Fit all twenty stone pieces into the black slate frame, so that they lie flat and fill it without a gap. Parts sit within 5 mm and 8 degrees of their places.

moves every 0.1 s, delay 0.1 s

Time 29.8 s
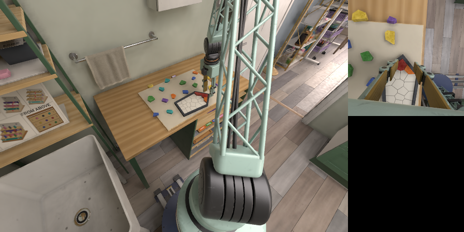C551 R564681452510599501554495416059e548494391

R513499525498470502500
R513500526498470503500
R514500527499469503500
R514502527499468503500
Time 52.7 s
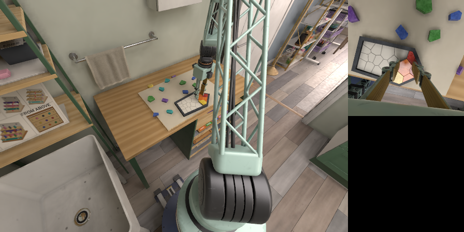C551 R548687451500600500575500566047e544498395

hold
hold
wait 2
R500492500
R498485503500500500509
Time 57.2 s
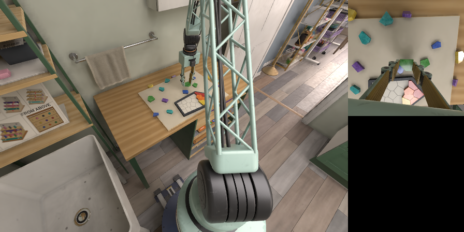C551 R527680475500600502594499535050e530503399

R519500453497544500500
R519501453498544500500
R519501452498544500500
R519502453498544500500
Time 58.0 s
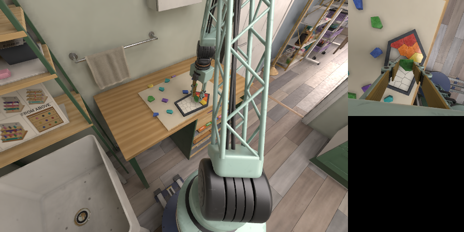C551 R541681438500600502567501426050e540489387

R503506491498508499500
R501506497
R500504500499500500500
hold
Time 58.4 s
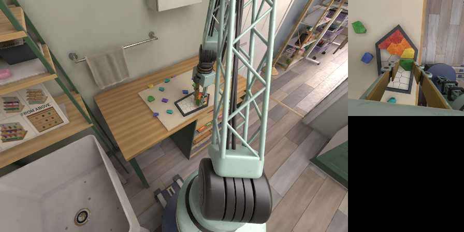C551 R544684431500600500549500413050e542489387

hold
hold
hold
R500503500
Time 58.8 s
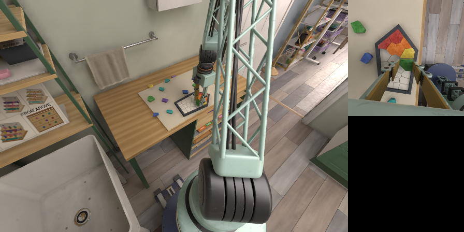C551 R544684431500600500549500413050e542490387

R499507500
R500509500
R501508500
R502505499
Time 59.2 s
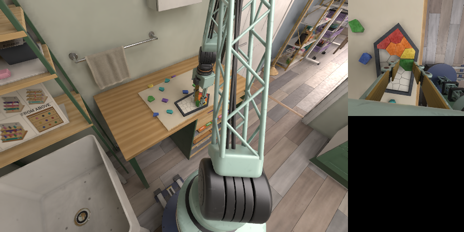C551 R544687431500600500549500413050e542491389

R502503499
R502501499
hold
hold
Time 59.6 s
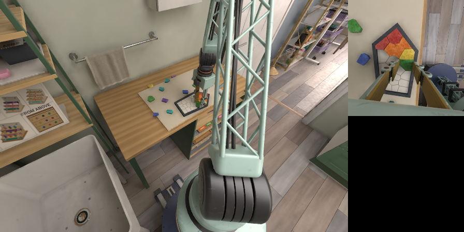C551 R545688431500600500549500413050e543493390

hold
R500500500500500500510
R500500500500500500506
hold
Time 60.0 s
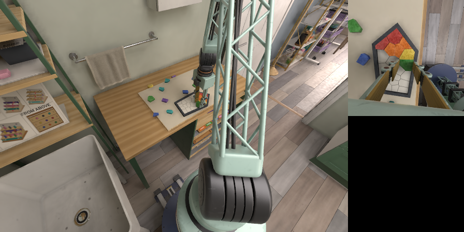C551 R545688431500600500549500413050e543493390

hold
hold
hold
R500492500
R501485503500500500510
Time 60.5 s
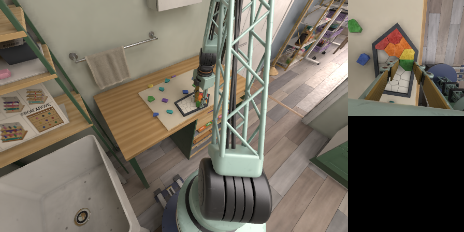C551 R545688431500600500549500413056e543493390

R506484517499498501500
R512489534498495503500
R518493550497493504500
R520494557497492505500
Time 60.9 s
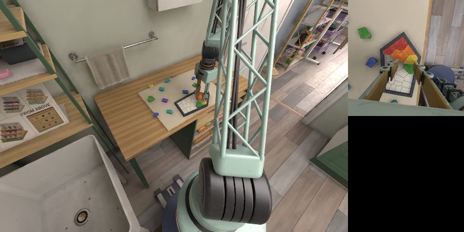C551 R548682438498600499552500414056e545491388

R522498561497492505500
R522499561498492506500
R521500561499492506500
R522501561500492505500
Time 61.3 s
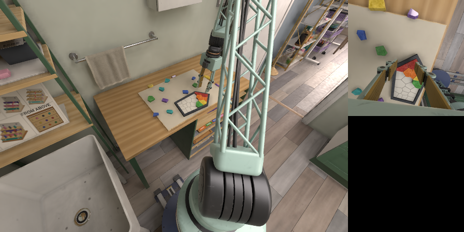C551 R556680462491599492562499421066e553503398

R521502561501492505500
R522502561501492506500
R521503559501493506500
R519505555501493505500
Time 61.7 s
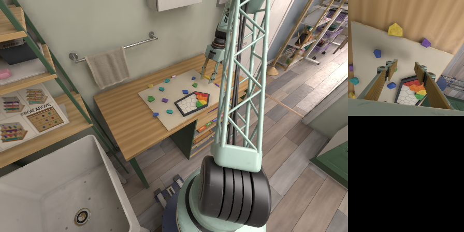C551 R566680490483598486572502430066e561521409

R517506550501494505500
R515509545501495504500
R514511539501496504500
R510513531502497503500
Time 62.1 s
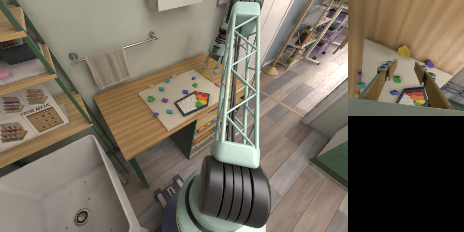C551 R573682510478596482577506437066e568546420

R508514522502498502500
R503509511502499501500
hold
hold
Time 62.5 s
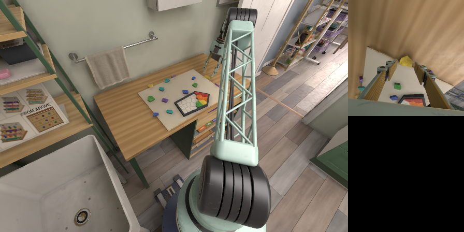C551 R576686518476595481579508439066e571564425

hold
hold
hold
R497508498
